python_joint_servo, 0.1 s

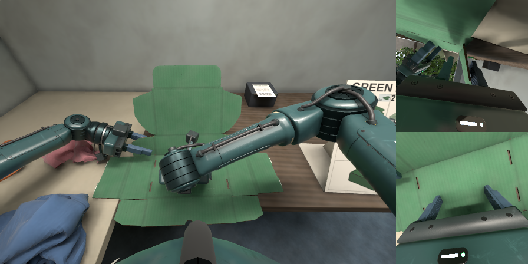R joints 88 8 -105 115 52 -88 112, 391 32 18, 51 0 -86, 1 -100 0, 100. L joints 55 55 -68 85 139 -61 96, 486 159 43, 1 -92 -40, 100 3 -4, 40. Torso joints 307. Base. Head 0 42. Camera 111 0 442, 74 0 -67, 0 -100 0
right.servo_j([1.533, 0.135, -1.830, 2.008, 0.915, -1.536, 1.954])
right.gripper.move(0.100)
left.servo_j([0.961, 0.951, -1.180, 1.481, 2.419, -1.058, 1.679])
left.gripper.move(0.040)
torso.move(0.307)
base.move(0.000, 0.000, 0.000)
head.move(0.000, 0.733)

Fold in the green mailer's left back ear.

right.servo_j([1.515, 0.136, -1.847, 1.986, 0.907, -1.515, 1.952])
left.servo_j([0.931, 0.967, -1.154, 1.413, 2.438, -1.114, 1.590])
torso.move(0.306)
head.move(0.002, 0.731)
